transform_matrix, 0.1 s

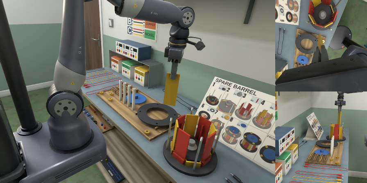R 460 -128 349, 1 1 -100, -83 -55 -1, 5. Base. Camera -73 -557 605, 56 70 -45, 79 -61 4
matrix: 0.555 -0.832 0.007 0.460 -0.832 -0.555 0.011 -0.128 -0.005 -0.012 -1.000 0.349; gripper: 0.005
base: 0.000 0.000 0.000

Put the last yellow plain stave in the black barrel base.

matrix: 0.612 -0.791 0.006 0.453 -0.791 -0.612 0.002 -0.196 0.002 -0.006 -1.000 0.350; gripper: 0.000
